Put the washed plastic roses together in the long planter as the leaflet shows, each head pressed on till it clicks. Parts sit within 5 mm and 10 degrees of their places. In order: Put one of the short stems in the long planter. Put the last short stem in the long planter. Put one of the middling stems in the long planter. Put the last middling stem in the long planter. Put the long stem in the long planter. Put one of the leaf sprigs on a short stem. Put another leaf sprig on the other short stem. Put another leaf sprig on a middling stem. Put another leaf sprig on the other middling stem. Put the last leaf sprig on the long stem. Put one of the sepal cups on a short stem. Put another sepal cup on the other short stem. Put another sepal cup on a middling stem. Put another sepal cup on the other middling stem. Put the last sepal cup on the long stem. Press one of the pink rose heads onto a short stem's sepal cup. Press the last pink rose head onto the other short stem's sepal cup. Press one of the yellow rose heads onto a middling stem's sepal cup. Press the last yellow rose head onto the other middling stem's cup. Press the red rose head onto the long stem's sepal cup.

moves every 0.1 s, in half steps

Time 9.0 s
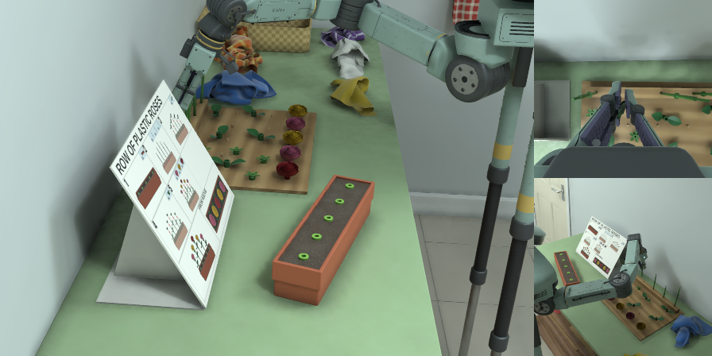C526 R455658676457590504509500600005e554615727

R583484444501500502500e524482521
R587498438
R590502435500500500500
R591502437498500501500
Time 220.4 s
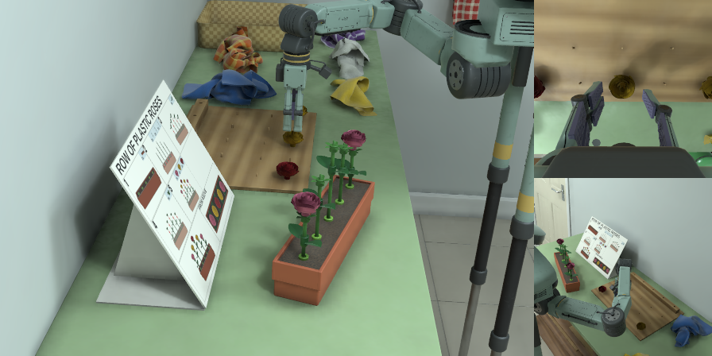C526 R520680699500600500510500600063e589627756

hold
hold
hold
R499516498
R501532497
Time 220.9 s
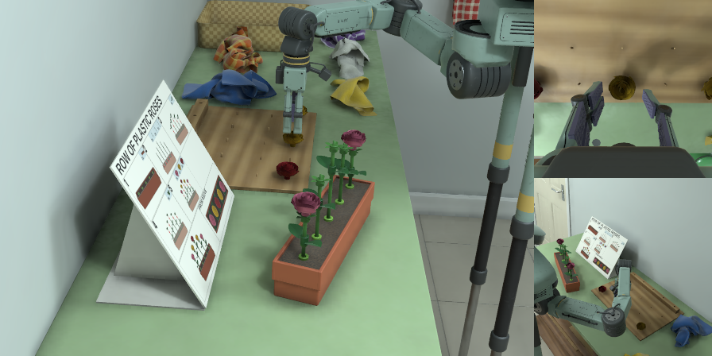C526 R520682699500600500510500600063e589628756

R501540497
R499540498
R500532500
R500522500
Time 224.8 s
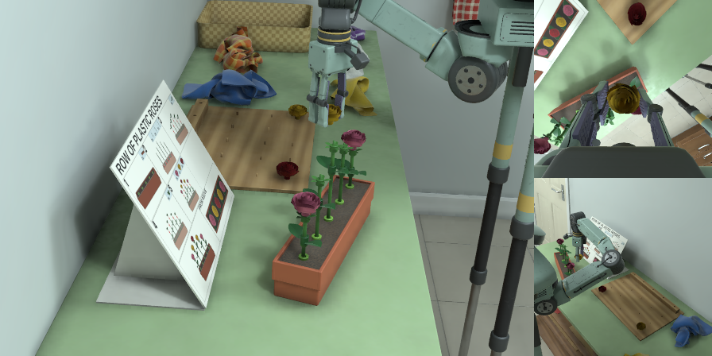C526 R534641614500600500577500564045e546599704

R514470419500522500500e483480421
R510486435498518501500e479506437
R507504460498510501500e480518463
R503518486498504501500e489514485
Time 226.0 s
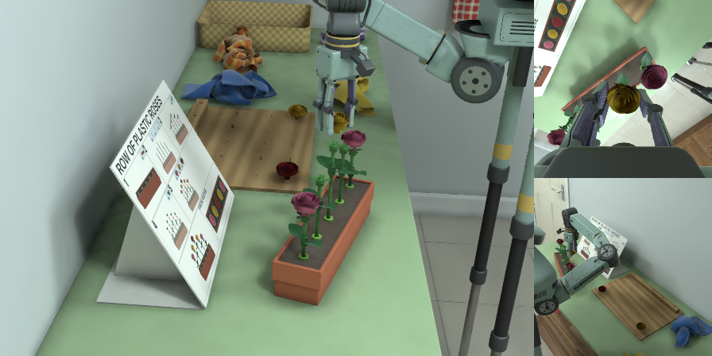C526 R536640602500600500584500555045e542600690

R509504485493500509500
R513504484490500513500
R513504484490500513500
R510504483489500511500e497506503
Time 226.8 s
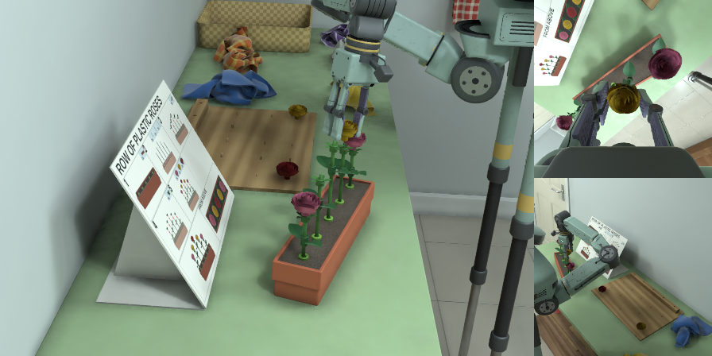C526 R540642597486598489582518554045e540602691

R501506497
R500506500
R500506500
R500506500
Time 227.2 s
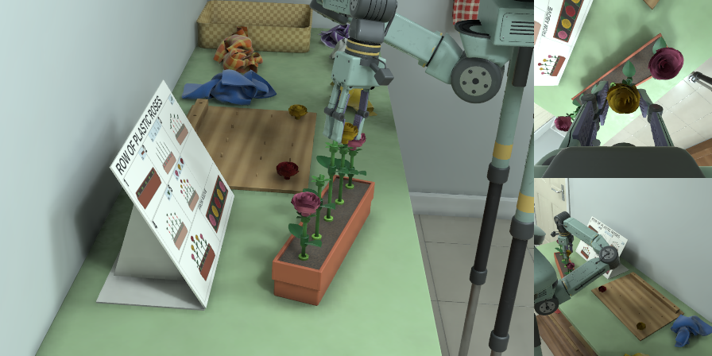C526 R540643596486598489582518554045e540603691

R500506500
hold
R500502500
hold
hold
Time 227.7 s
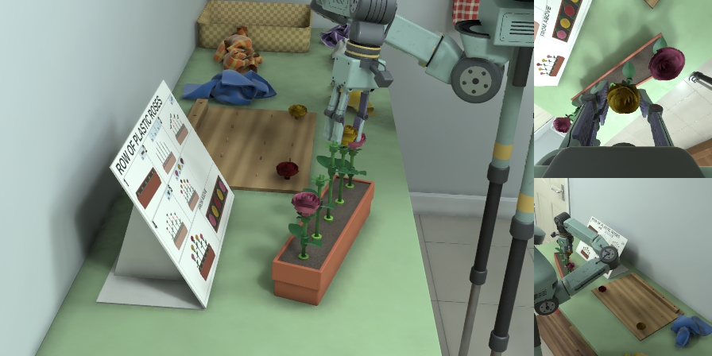C526 R540644596486598489583518554045e540603691

R500506500
R500512500
R500514500
R501516502
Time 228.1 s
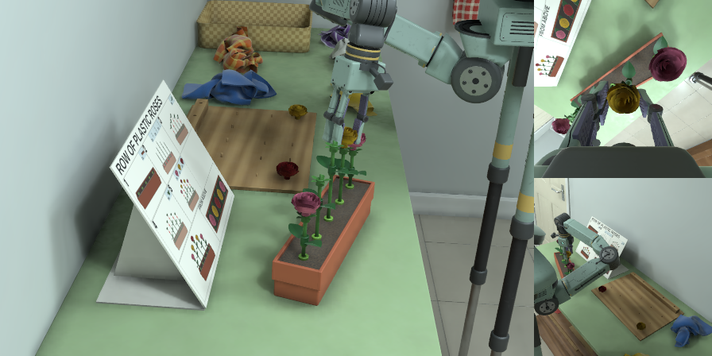C526 R540645596486598489582518554045e540604691

R500520500
R498522501500500500500
R498520501
hold
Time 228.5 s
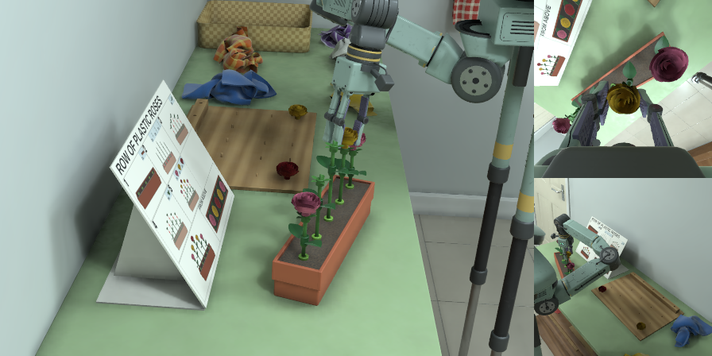C526 R540646596484598488582520553045e540604692

R498512501
R498502501
R500492500
R501484502
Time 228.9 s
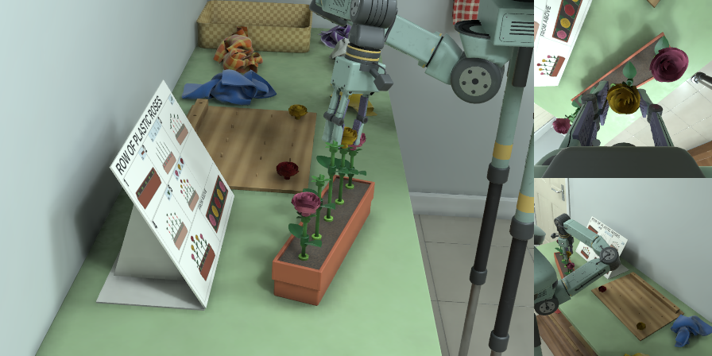C526 R540645596485598488582519553045e540604691

R501480502
R501484502
R500490500
R502494499
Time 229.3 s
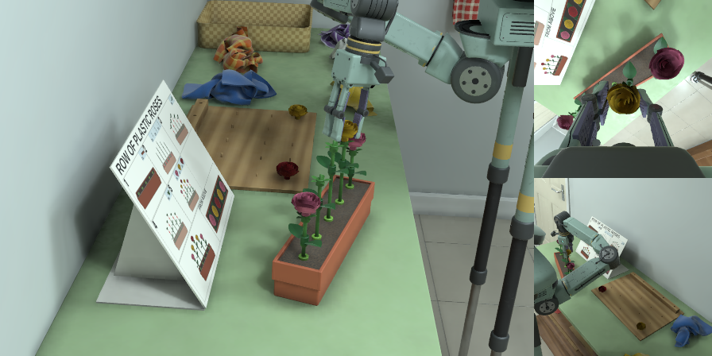C526 R540642596485598488582519553045e540602691

R503496501
R501498502
hold
hold
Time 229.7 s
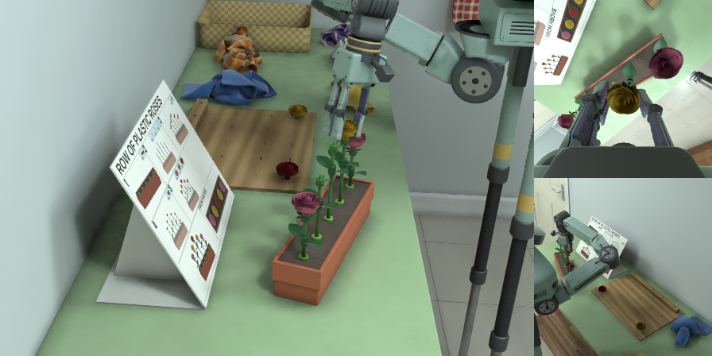C526 R540642596485598488582519553045e541602691

hold
R500508500
R500516500
R500518500
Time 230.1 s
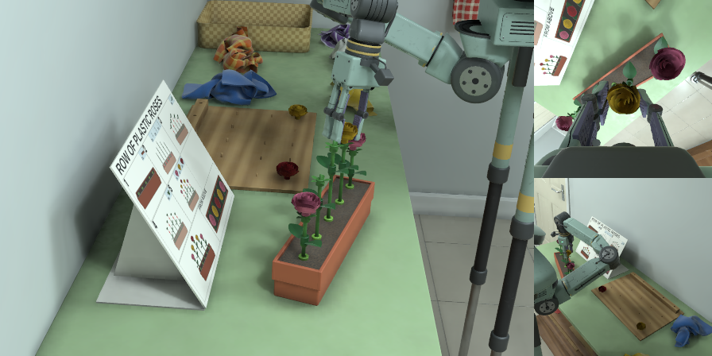C526 R540644596485598488582519553045e540603691

R503514501
R503510501
R500508500501500497510
R500504500501500497506
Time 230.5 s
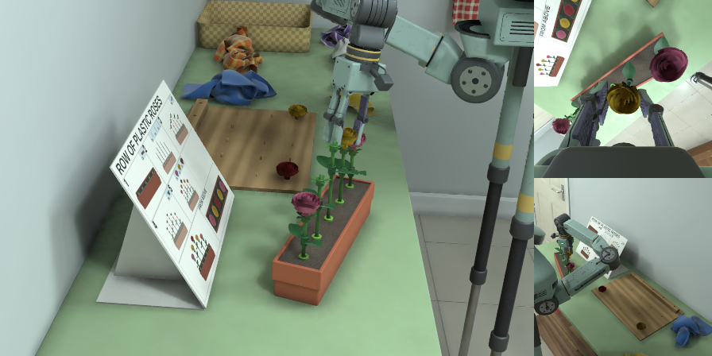C526 R540646596485598489582519553050e540604691

hold
hold
R500500500500500500507
hold
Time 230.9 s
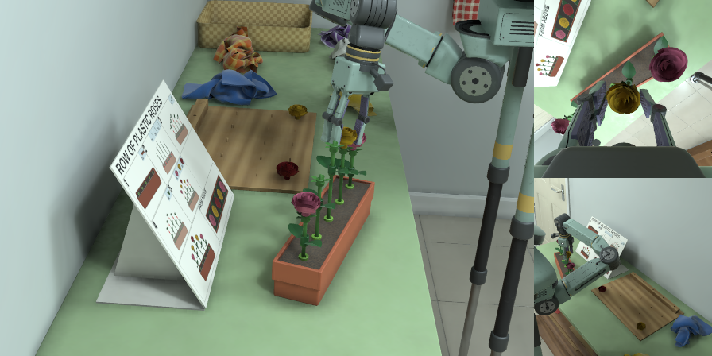C526 R540646596485598489582518554055e540604691

hold
hold
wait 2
R500492500504500494500
R501482502509500490500
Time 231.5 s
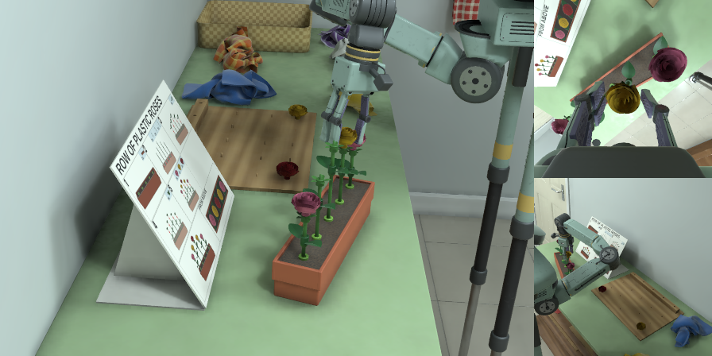C526 R540645596487599490583516554058e540604691

R503474501510500487500
R502472499510500487500
R500470500512500487500
R498470501510500487506
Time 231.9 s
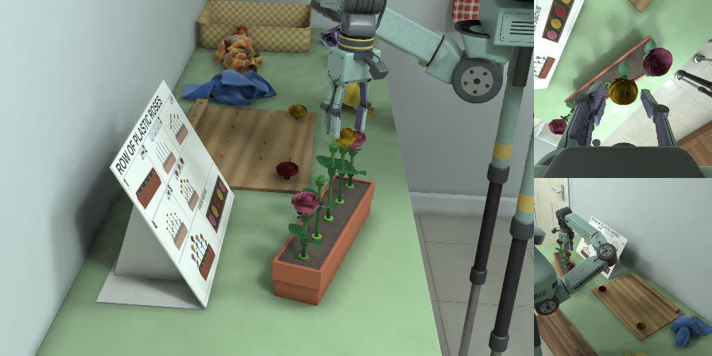C526 R540639596497600498584504554058e540601685

R496472517506498493500
R495480536502496499500
R493500563500492500500
R490520586500488500500
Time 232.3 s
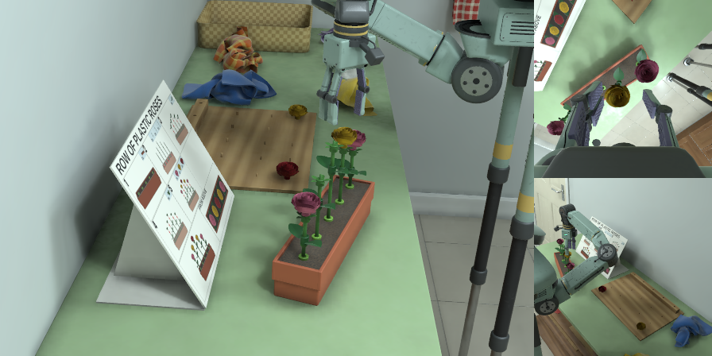C526 R539635604500600500582500557064e541601691

R488530598500488500500
R488532602500488500500e526528600
R488534602502488499500e539516601
R489534604502488499500e546518598
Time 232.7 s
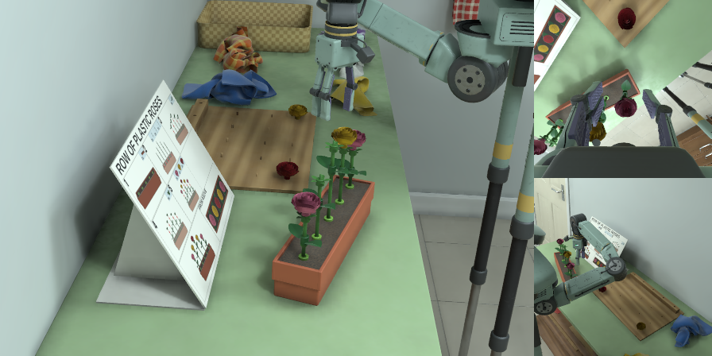C526 R537641623499600499577501564064e547607713

R490532601502488499500e556512594
R488532602502486499500e563510591
R488530602502486499500e574500586
R489530600502488499500e573508578
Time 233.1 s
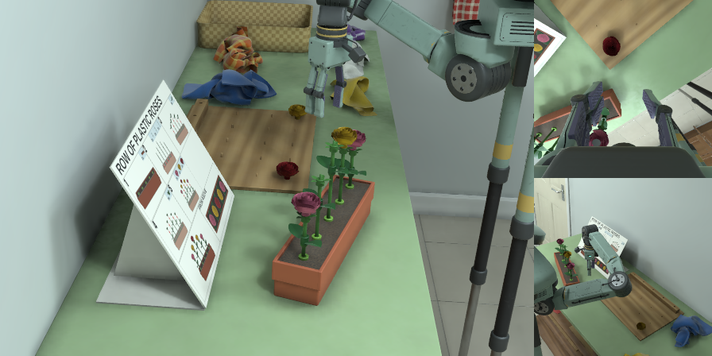C526 R535649648500600500569500572064e561610732

R490532601500488500500e578508570
R490532601500488500500e579516565
R488530602502488499500e579510556
R488532602502488499500e581508549
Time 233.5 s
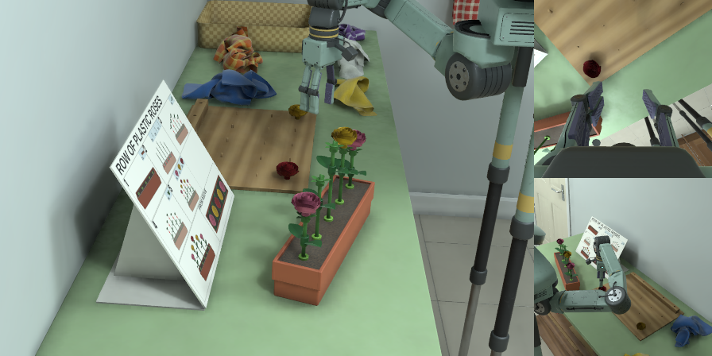C526 R532656671500600499562500578064e578613747

R488532602502488499500e572522544
R488532602500488500500e565532538
R487532600501488502500e570510530
R489532604503488501500e568506524
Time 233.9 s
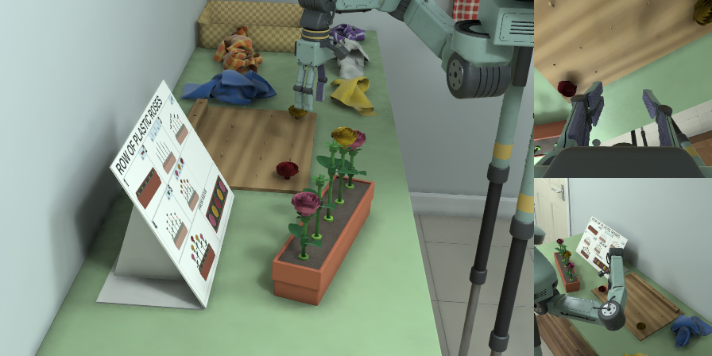C526 R530664693500600499555501584064e594617755

R489530600503488501500e556520520
R488532602502488499500
R488532602500488500500
R489532600501488502500
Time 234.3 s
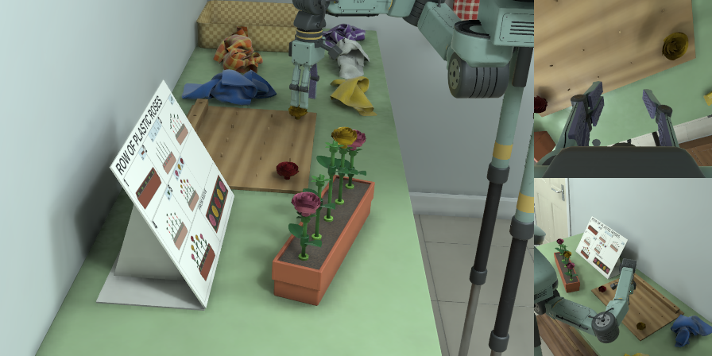C526 R527670715500600499547501588064e605623759

R488532602503486501500
R487530600502488499500
R490528586502490499500
R491522573503490501500
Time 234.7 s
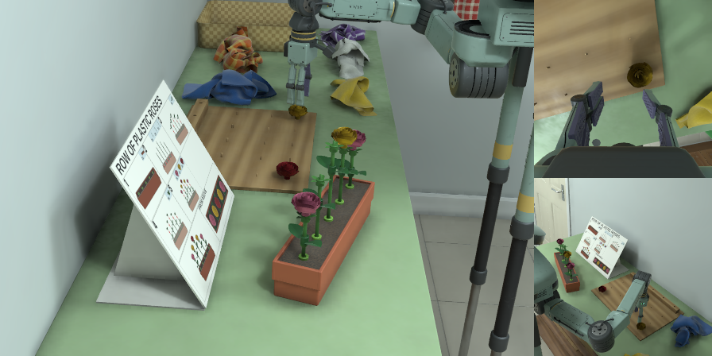C526 R525677737501600499539500592064e611629761

R493516551
R496510532501496502500
R497504514
hold
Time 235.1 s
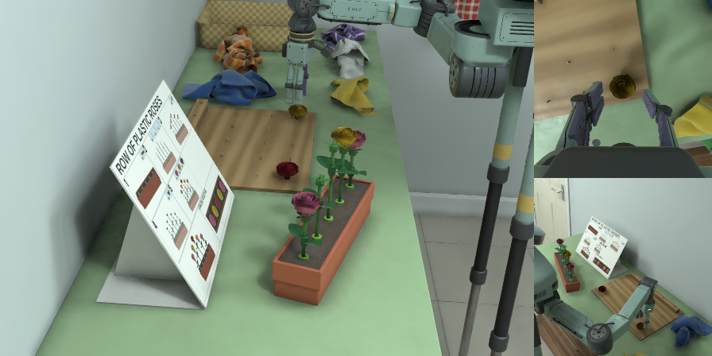C526 R524680745500600500535500594064e613631761

hold
hold
hold
R499516498
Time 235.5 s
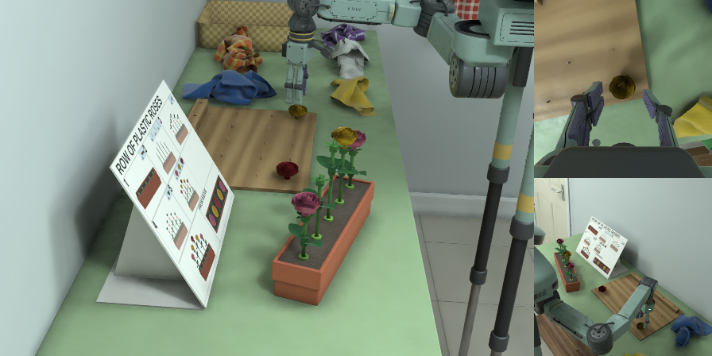C526 R524679744500600500535500594064e612630761

R498532496
R501540497
R501542497
R500534500
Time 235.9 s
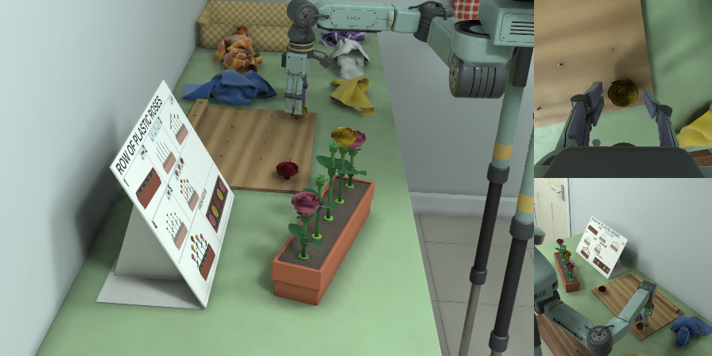C526 R524688744500600500535500594064e613634762

R500522500
R500510500
hold
hold
R500500500500500500460
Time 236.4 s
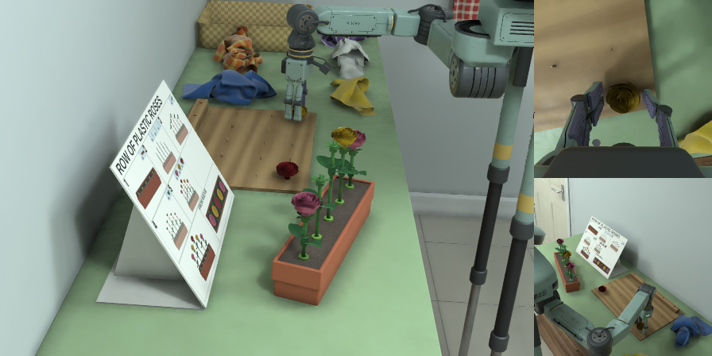C526 R524690744500600500535500594064e613636762

R500500500500500500460
R500500500500500500460
R500500500500500500460
R500500500500500500460
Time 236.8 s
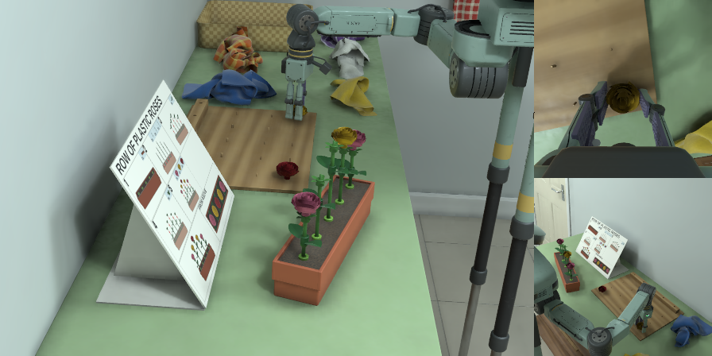C526 R524690744500600500535500594047e613636762

R500500500500500500460
R500500500500500500490
R500500500500500500490
R500500500500500500490
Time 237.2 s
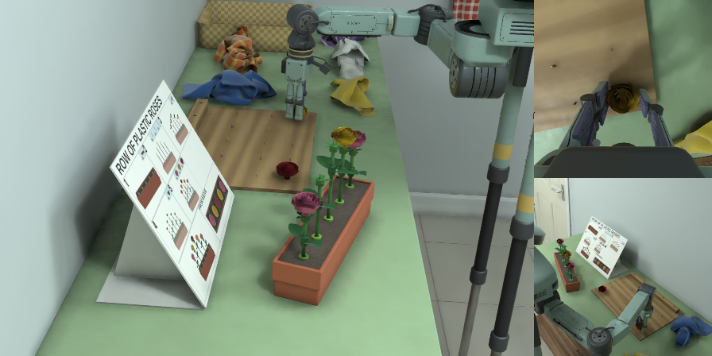C526 R524690744500600500535500594046e613636762

hold
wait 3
R500476500
R500454496
R500440474
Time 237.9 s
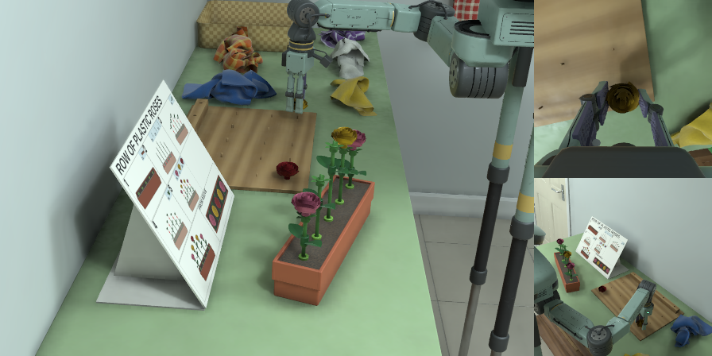C526 R524684743499600500535500594046e613633762

R498440447499498498500
R498452421499494498500
R498468406500494500500
R499472397500494500500
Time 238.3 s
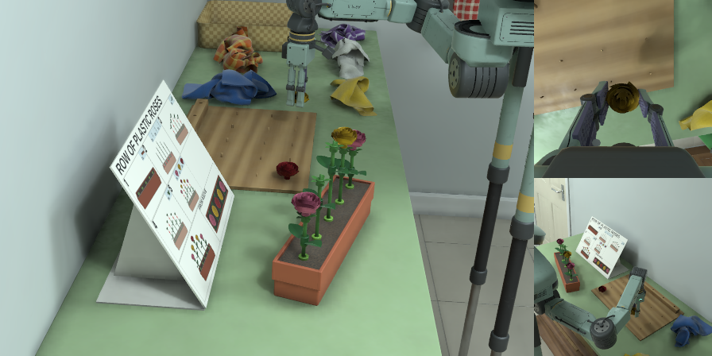C526 R524674725500600501532500595046e607627760

R499472397499494498500
R496472396497494499500
R498474395498494501500
R498472395498494501500
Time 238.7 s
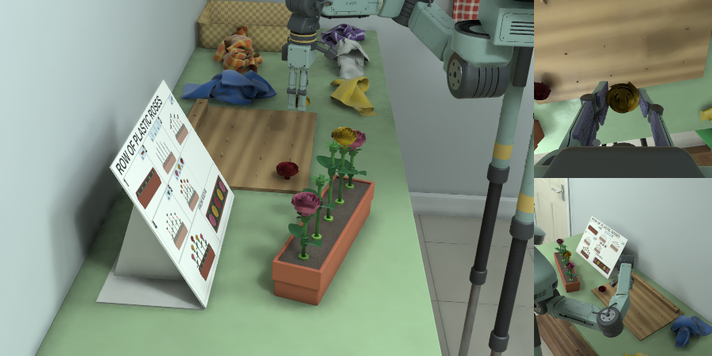C526 R523669705500600501528500596046e596622757

R498472395500494500500
R498472395500494500500
R497474398497494499500
R497472398497494499500
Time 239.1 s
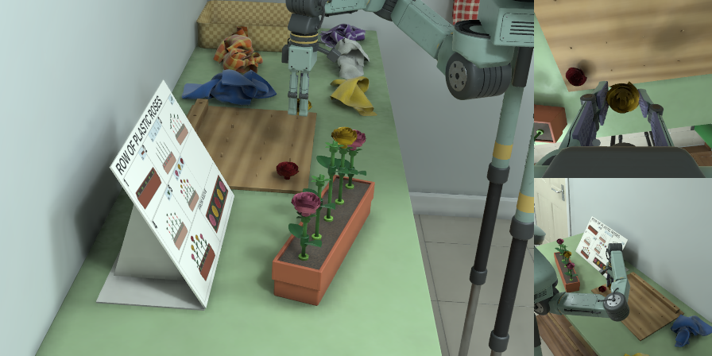C526 R523662679500600500523500597046e581616750

R497472398498494501500
R498474399498494501500
R499474397500494500500
R498472395500494500500
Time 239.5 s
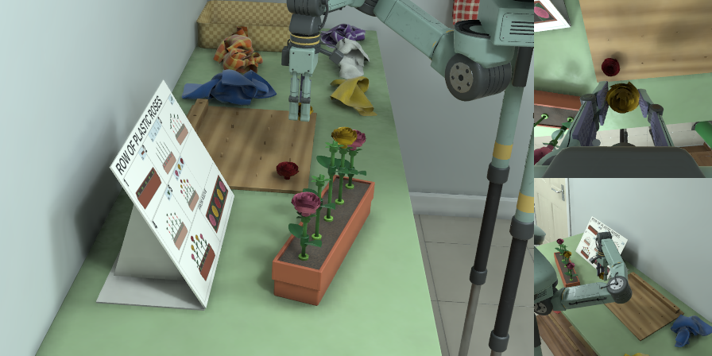C526 R522657660500600501519499598046e566609737

R497472398498494501500
R499472397498494501500
R498472395498494501500
R499474397500494500500
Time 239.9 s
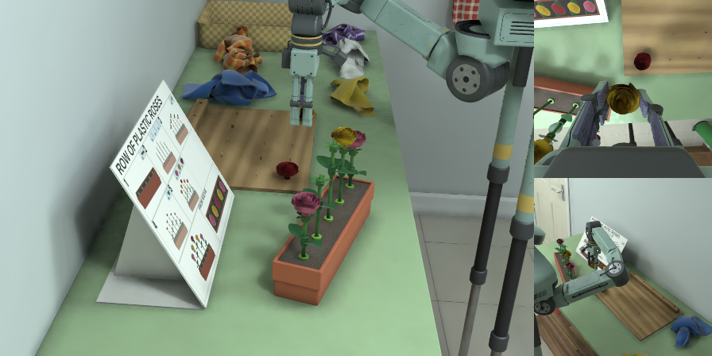C526 R522650634500600500514499599046e553603720

R498474399500494500500e463472414
R497472398498494501500e465478409
R498472395498494501500e457506405
R498474395498494501500e460512402
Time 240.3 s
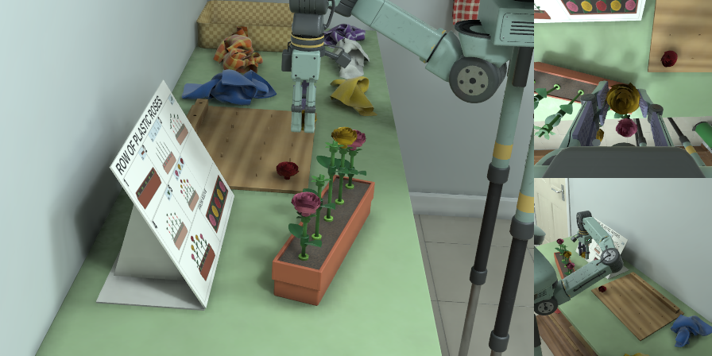C526 R521644611501600500510499600046e544600700

R497474398498494501500e472502401
R497472398499494503500e485490400
R499474397499494503500e494486396
R498474395498494501500
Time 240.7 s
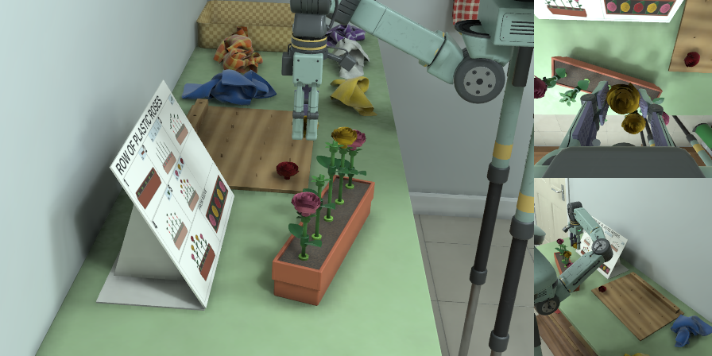C526 R520638589501600500505499600046e540599677

R498472395498494501500
R497474398499494503500
R497482402499494503500
R497506419
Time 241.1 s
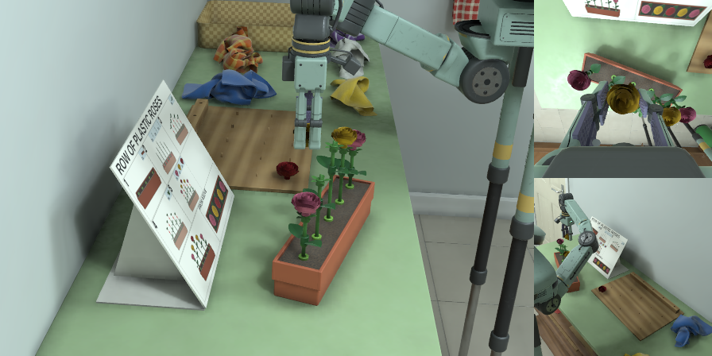C526 R520633569501600500501500600046e542598652

R498532442499496503500
R497538471
R496532491
R497516499
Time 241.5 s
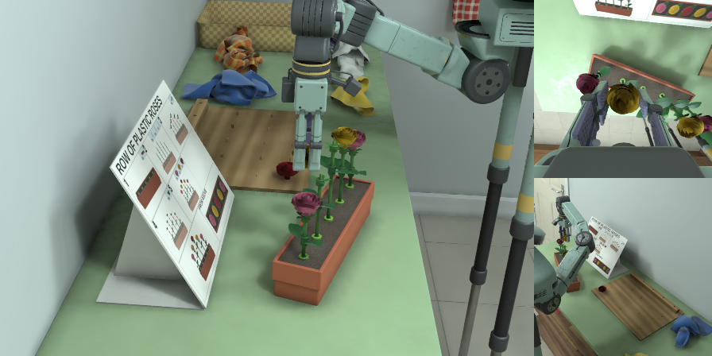C526 R520640561500600500500500600046e543602645

R500506500
hold
hold
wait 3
R509502501
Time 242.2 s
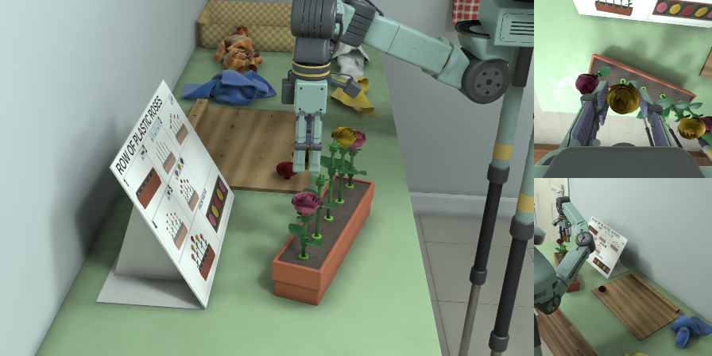C526 R520641561500600500500500600046e542602646

R520502501
R525504498
R526504500
R520504501
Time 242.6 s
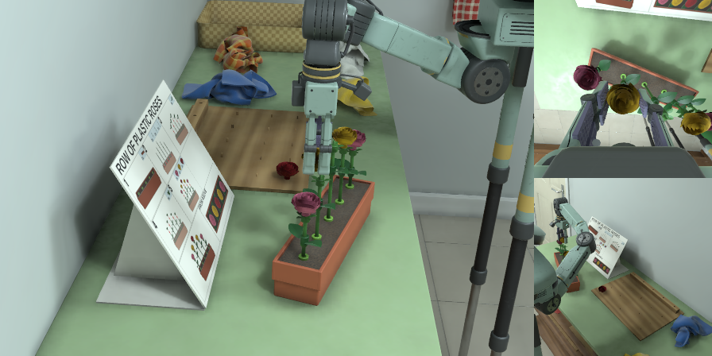C526 R524641561500600500500500600046e542602647

R513502501
R508504499
R502506499
R500508500
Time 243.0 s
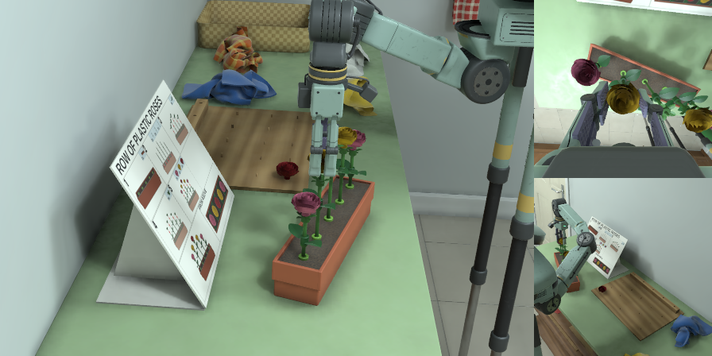C526 R527642561500600500500500600046e542602648

R500508500
R500508500
R500506500
hold
hold
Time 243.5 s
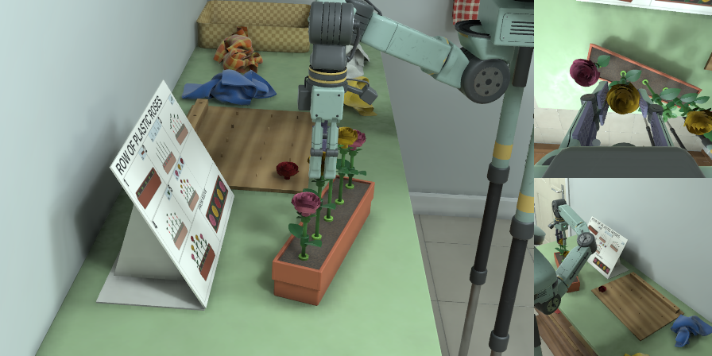C526 R527643561500600500500500600046e542602648

hold
R498500501
R498494501
hold
hold
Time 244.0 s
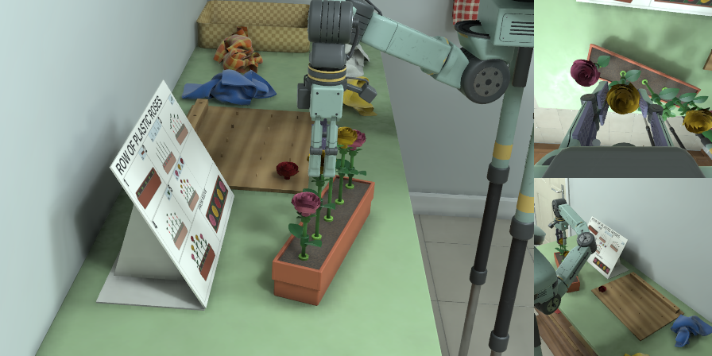C526 R527643561500600500500500600046e542602648

hold
R499504498
hold
R500506500
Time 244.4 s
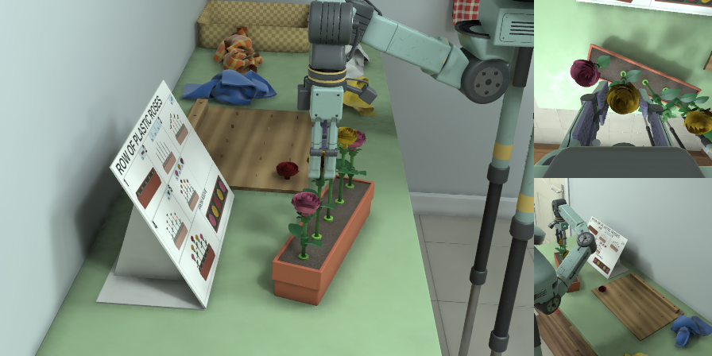C526 R527643561500600500500500600046e542602647

R500506500
R500506500
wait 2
R498500501
R498494501
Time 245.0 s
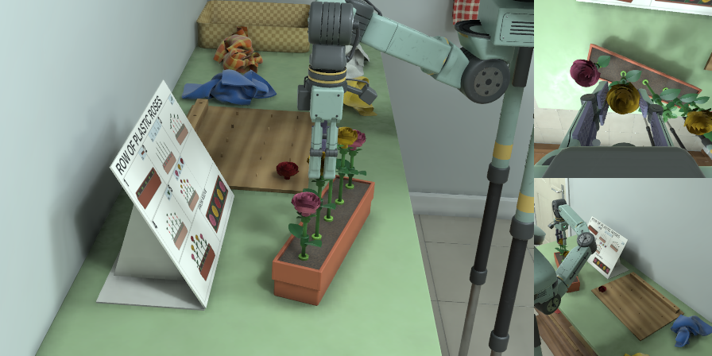C526 R526643561500600500500500600046e542603648

hold
hold
R501502502
hold
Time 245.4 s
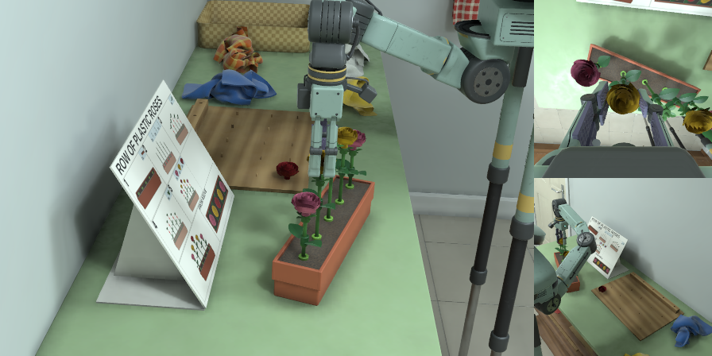C526 R526643561500600500500500600046e542602648

R500504500
R500506500
R500506500
R500506500
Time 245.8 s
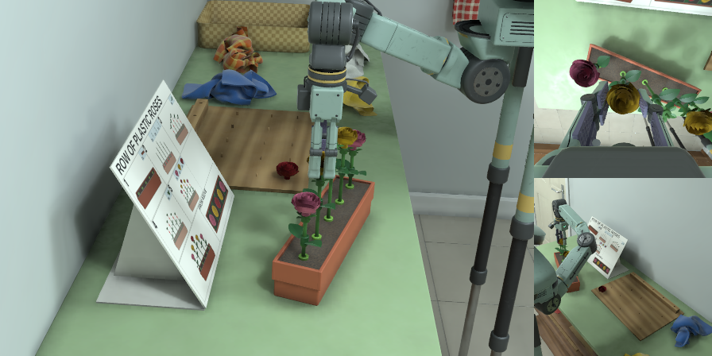C526 R527643561500600500500500600046e542603648

hold
hold
R496494500
R491484499
R480484499
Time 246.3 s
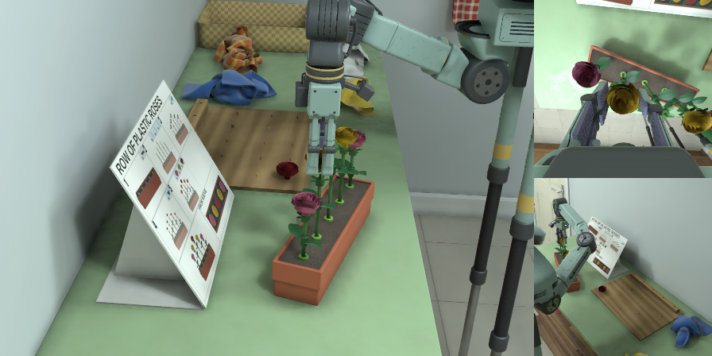C526 R526642561500600500500500600046e542602647

R470494500
R470500500
R478500500
hold
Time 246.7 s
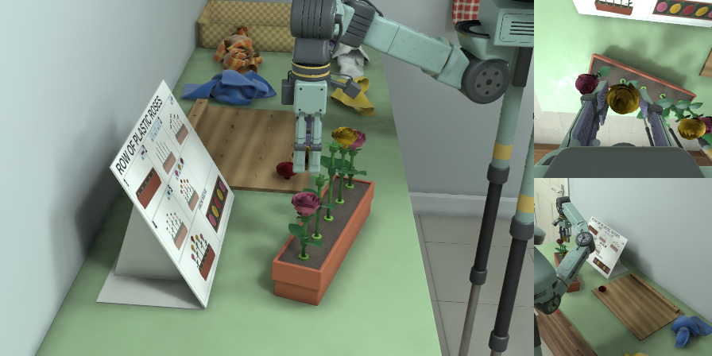C526 R520641561500600500500500600046e542603645

hold
R500500500
hold
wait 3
R510502498
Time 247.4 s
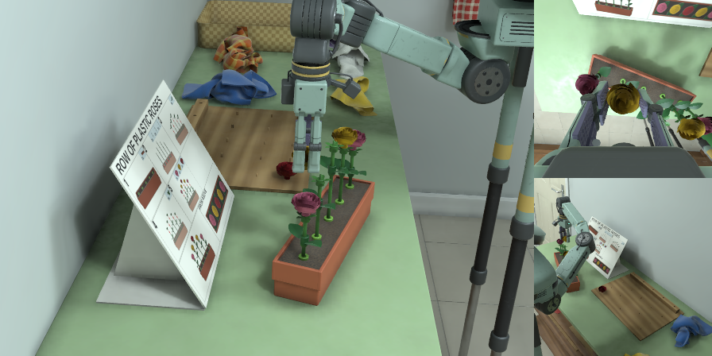C526 R520641561500600500500500600046e542603646

R519504499
R526504500
R527502502
R522502500
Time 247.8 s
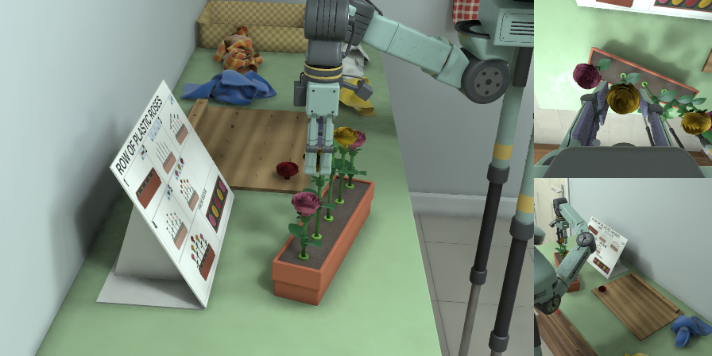C526 R525642561499600500499500600046e542602647

R515502500
R509504501
R502506499
R500508500
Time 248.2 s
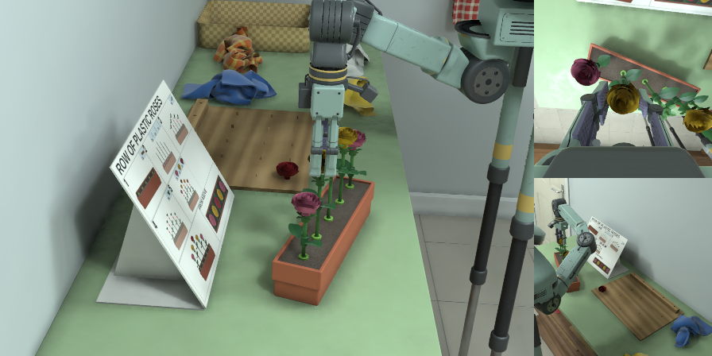C526 R527643561500600500500500600046e542602647

R500508500
R498506501
R500506500
hold
hold
